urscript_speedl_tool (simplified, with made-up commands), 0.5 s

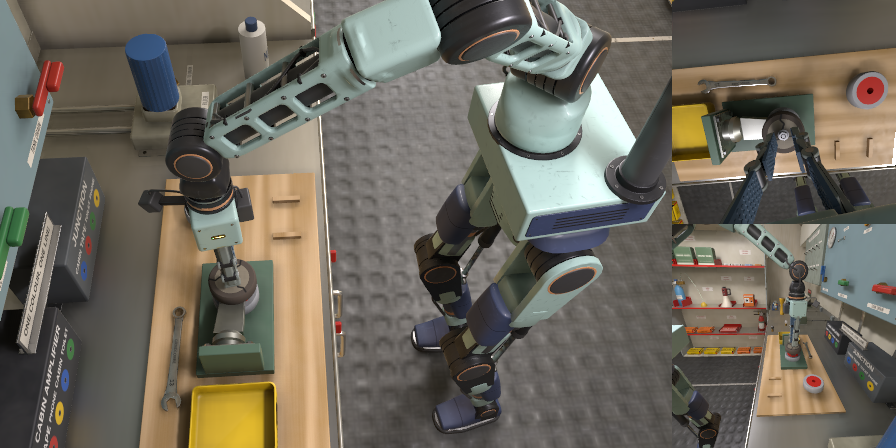R -159 886 532, 1 100 0, -23 0 97, 26. Base. Camera 1010, 0 82 57, 100 0 0

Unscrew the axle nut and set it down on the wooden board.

speedl(in_tool([0.000, 0.000, 0.016, 0.00, 0.00, 0.01]), a=5)
rq_move(207)
set_base([0.000, 0.000, 0.000])
